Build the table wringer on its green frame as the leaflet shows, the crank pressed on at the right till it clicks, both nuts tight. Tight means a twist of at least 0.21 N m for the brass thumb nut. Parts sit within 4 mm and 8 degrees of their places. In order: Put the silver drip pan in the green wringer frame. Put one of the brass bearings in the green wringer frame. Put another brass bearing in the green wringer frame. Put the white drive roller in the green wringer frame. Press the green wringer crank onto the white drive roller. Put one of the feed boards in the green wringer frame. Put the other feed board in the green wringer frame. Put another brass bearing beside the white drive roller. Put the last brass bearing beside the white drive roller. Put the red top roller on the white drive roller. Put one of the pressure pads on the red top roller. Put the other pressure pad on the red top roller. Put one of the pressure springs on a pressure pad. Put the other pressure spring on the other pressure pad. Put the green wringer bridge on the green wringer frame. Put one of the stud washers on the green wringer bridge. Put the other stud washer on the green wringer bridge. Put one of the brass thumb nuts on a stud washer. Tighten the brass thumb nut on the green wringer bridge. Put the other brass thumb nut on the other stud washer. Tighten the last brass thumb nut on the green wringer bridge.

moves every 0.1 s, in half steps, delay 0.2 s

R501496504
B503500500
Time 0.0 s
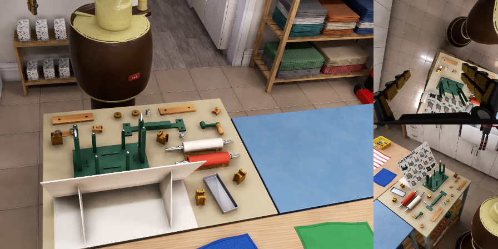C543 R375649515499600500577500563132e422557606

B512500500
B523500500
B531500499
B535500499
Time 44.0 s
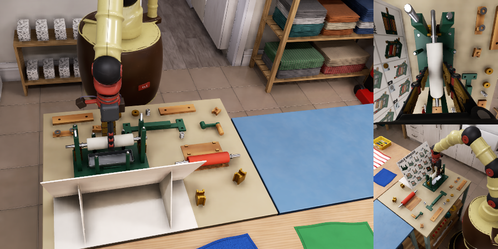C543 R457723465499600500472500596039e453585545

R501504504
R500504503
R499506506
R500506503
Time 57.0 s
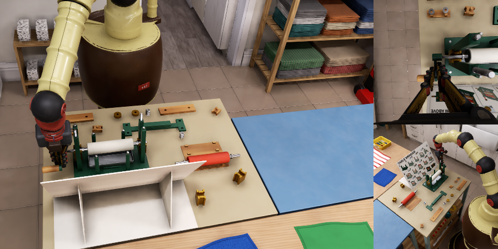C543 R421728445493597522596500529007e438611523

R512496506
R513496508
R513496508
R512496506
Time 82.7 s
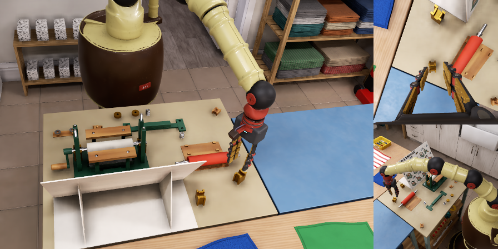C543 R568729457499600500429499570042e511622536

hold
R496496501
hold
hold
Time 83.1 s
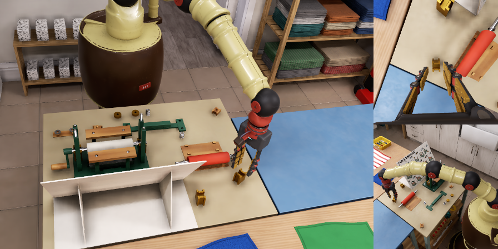C543 R569732457499600499428500569042e511623536

hold
R496496501
R494496499
hold
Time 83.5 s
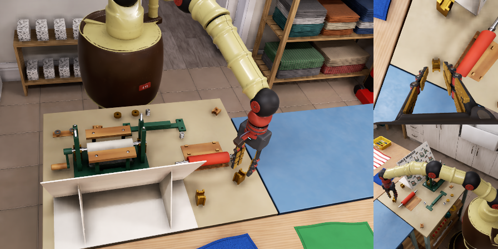C543 R569733456499600499428500569042e511624536

hold
hold
R497518502
R495540504500500500474
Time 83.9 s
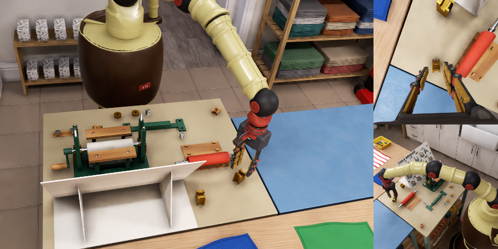C543 R569733456499600499428500569042e511624536

R495544504
R497526500
R497508502
hold
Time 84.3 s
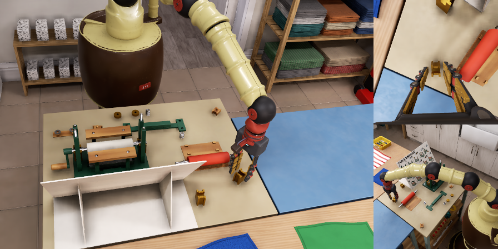C543 R569741456499600500428499569042e512628535

R497494502
hold
hold
hold
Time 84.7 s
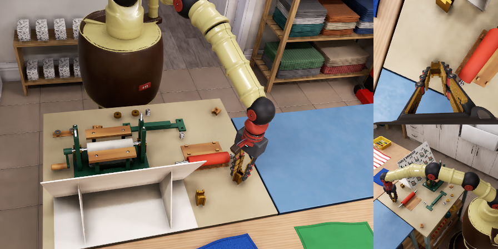C543 R569741457499600499428500569025e512628535

hold
R493468500499506498500
R482438503499514498500
R458410507499530498500
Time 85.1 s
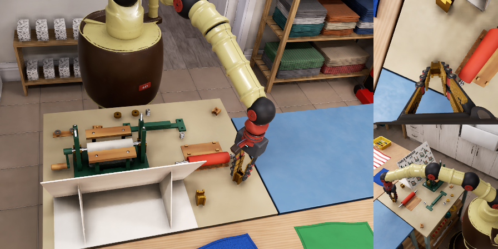C543 R568740457499600499429499570025e511627535

R431408515502546499500
R414412515502558499500
R409420516503562500500
R411432515504566502500
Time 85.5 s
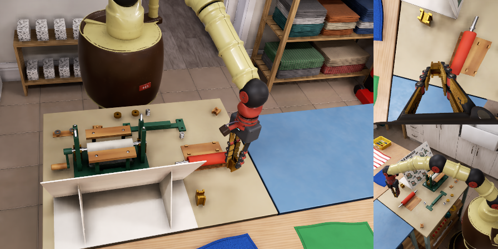C543 R557722459501600498452502588025e502608540

R415436514502566503500
R415442514501566502500
R416442516501566502500
R415444517503566500500
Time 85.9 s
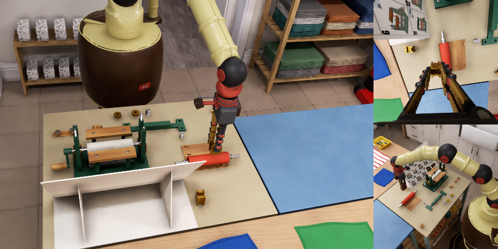C543 R539710462500600499497501600025e491594545

R415446517501566502500
R414448515501566502500
R414450515501566502500
R410450518503566500500
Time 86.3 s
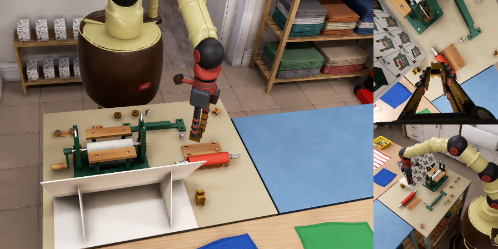C543 R521699465500600499543501590025e481583552

R406452518501566502500
R399452519501564502500
R394456520501562502500
R394466520501556502500
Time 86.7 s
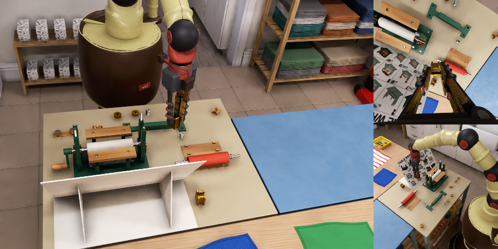C543 R502690469500600500580500560025e470575559

R403482518501548502500
R434510512501534502500
R468534507501518502500
R492542503
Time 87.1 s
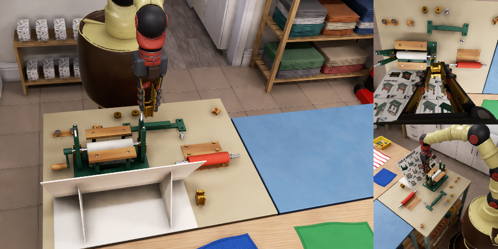C543 R483687472501600500595499530025e462571564

R500536503
R501522504
R499514506
R498504504
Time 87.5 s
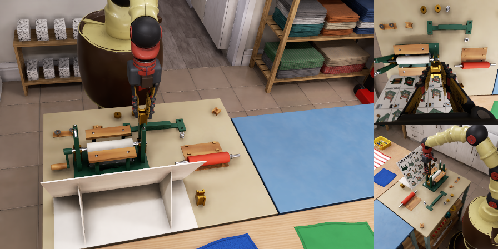C543 R482696472500600501596500527025e462573561

R498500504500502500500
hold
hold
hold
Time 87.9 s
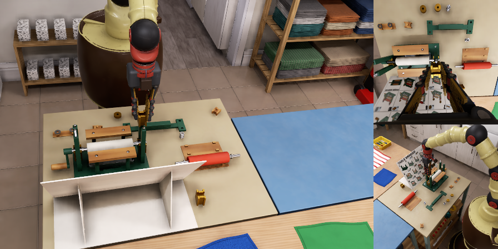C543 R482697472500600501596500527025e462573560

hold
R501494504
R504494505
R504494505
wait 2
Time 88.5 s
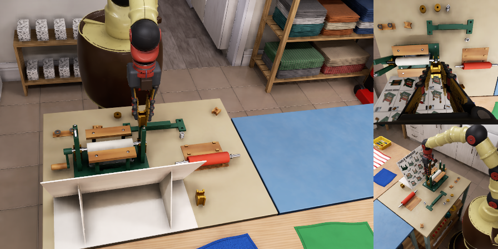C543 R482697472500600501596500527025e462573560

R500496503
R500500503
R500502503
R501504504498498501500
R501504504
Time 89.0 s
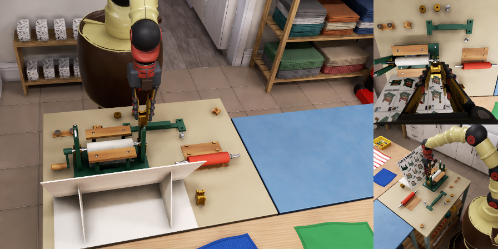C543 R482697472500600501596500527025e462574560

R501506504
R500504503
R500506503
hold
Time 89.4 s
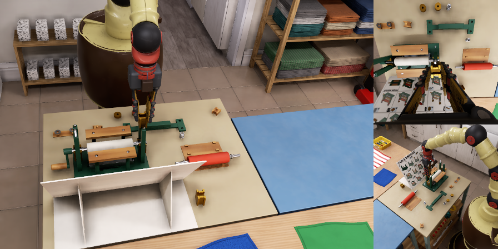C543 R482699473499600500596501528025e463574559

Re505500484
hold
R501496504
hold
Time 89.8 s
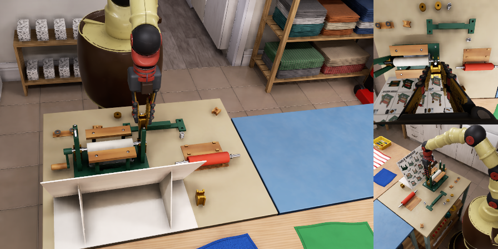C543 R482700472499600500596501528025e463574559

R500506503
R500524503
R500544503
R500554503
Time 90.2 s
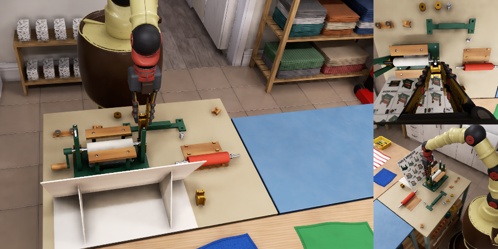C543 R482702473499600500596501528025e463575558

R501552504
R501542504
R501530504
R500520503
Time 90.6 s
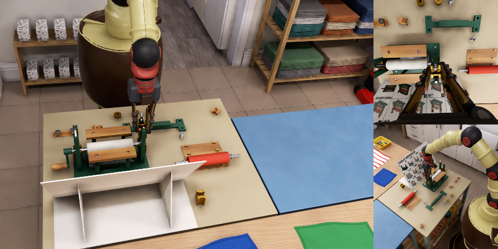C543 R482713472499600500596501528025e464580553

R500512503
hold
R500498503500500500514
R501496504500500500510
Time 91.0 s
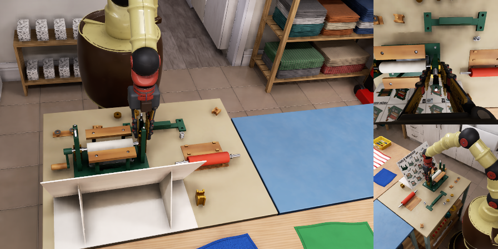C543 R482718472499600500596501528025e465581551

hold
hold
R500496503
hold
hold
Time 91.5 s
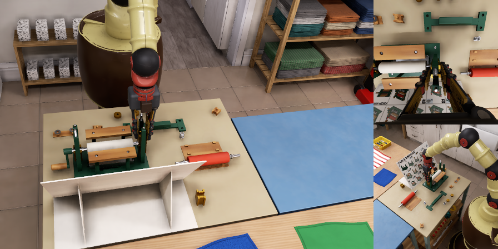C543 R482718473499600500596501528029e465581551

hold
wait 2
R500470503
R500442503
R500422503
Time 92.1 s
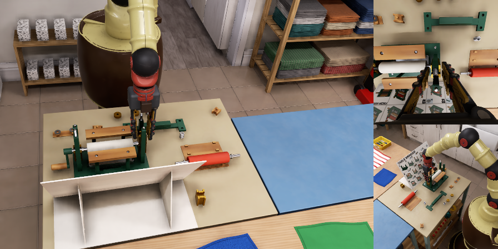C543 R482718473499600500596501528035e465581552

R504426502500500500507
R518436484498502501500
R537452467501502504500
R566470458500504507500
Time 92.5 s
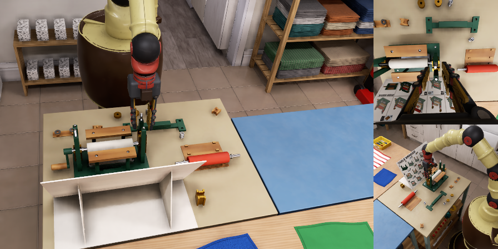C543 R483704472499600500596501527035e464575557

R587490456500506510500
R599506462497506510500
R600516467496506511500
R599520468496506511500
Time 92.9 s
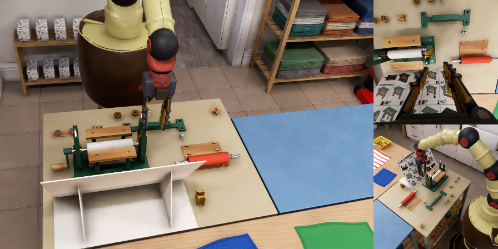C543 R497699463494600500597506524042e473582550

R597524469496504511500
R597526466497504510500
R596530465497506510500
R591536461494506509500
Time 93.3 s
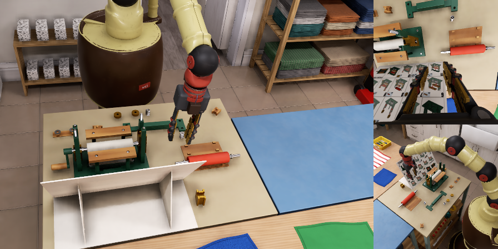C543 R518704455485599499597515520042e488594542

R583544460494504509500
R560552457496502508500
R538560454496502505500
R511570452
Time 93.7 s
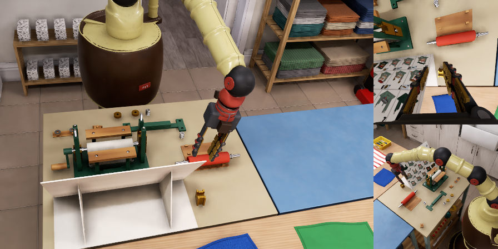C543 R536712446478597498596522516042e501615533

R494572452
R484562459499500498500
R484542472
R488524484497500500500
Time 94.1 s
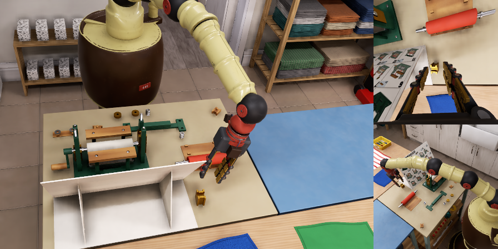C543 R539727436475597497596525515042e504635526

R491512492
R494506499
hold
hold
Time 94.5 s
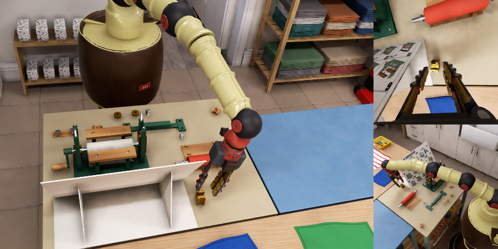C543 R537733432475597497596525514042e504640524

hold
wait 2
R496496505
hold
hold
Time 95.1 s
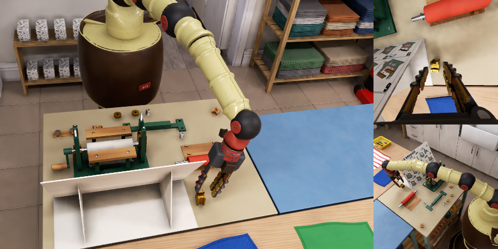C543 R537733432476597497596525514042e503639524

R496496505
hold
hold
R492512503
R490526503
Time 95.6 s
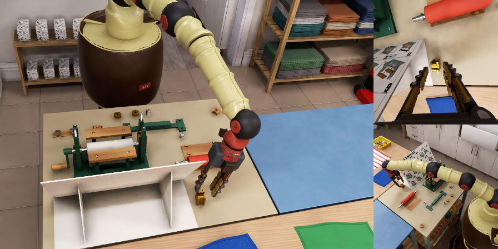C543 R537733432476597497596525514042e503639524

R490532503
R492522503499500498474
R492514503
R494510505
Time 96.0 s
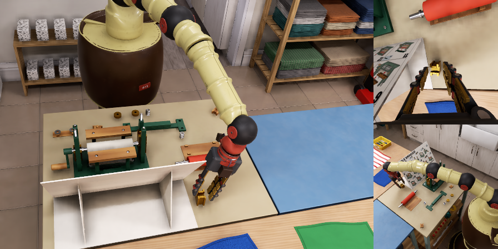C543 R536739432476597497596524514042e503642523

R495504504
hold
hold
hold
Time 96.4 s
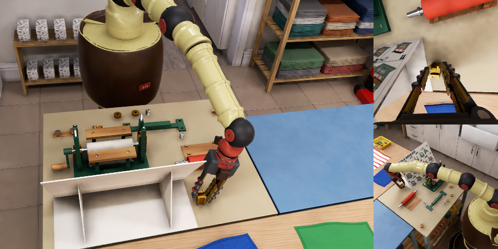C543 R535741432476597497596524514030e503642523

hold
hold
hold
hold
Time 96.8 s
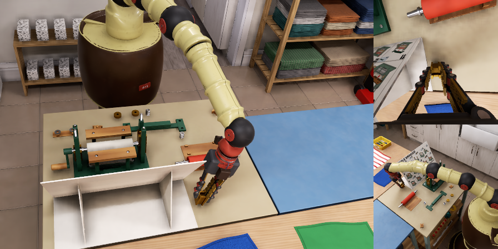C543 R535741432476597496596524514025e503642523

R499472516
R503444528
R508414537
R508406544
R510406543501500502500
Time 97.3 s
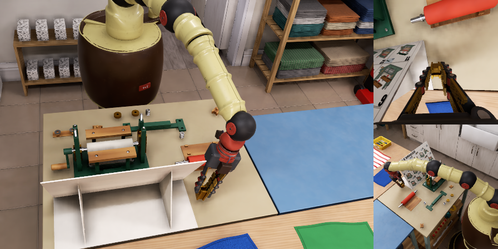C543 R536732436476597496596524515025e502631527

R507408540
R495416534503500500500
R475422527502500499500
R441430522502498496500
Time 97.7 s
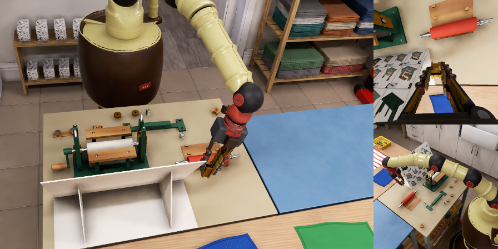C543 R537715444476597496596524515025e501615533

R413434518501498494500
R395442517502498493500
R392448516502498493500
R391456515502496493500
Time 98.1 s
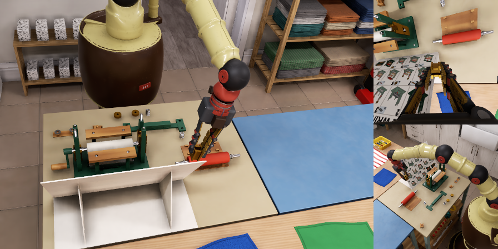C543 R521702448480598496596521516025e490598540

R392458514502496493500
R391460515502496493500
R389462516502496493500
R388466517502496493500
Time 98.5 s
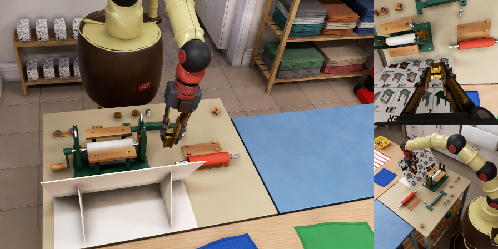C543 R499694451486599497597515520025e475586545

R388468517501496494500
R389470516500496493500
R389472516500496493500
R386476516502496493500
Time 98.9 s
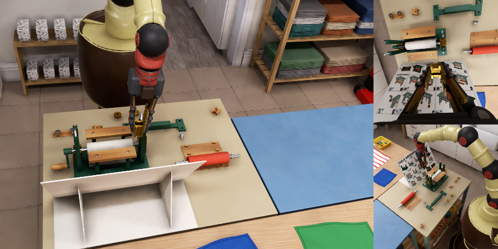C543 R475688454492600497597509523025e462578551

R386478516501496494500
R386482516501498494500
R388488515501498494500
R392498514501498494500
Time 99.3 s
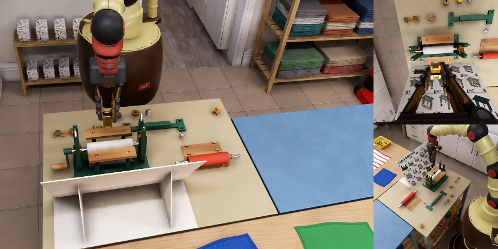C543 R451685457497600497597503525025e451574556

R402512514500498497500
R436530511500498500500
R472542506
R495540504
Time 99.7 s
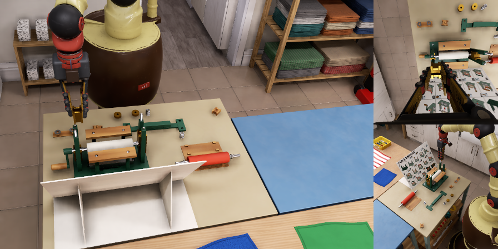C543 R432688459501600498596499527025e442574555

R502532503
R501522504
R499516506499500498500
hold
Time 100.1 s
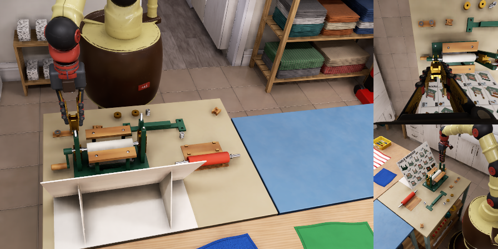C543 R431696459500600498596500527025e442577553

R500498503
hold
hold
hold
hold
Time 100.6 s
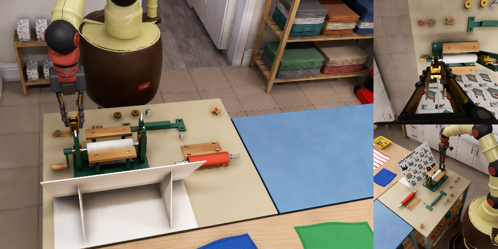C543 R431698459501600498596500527025e441577552

R502494503
R504494502
hold
hold
R500496503
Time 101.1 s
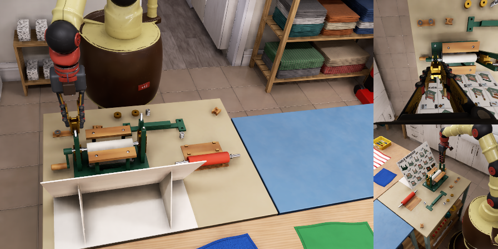C543 R431697459501600498596500527025e442577552

hold
R500498503
R500500503501500502500
R501504504
R501504504
R501504504
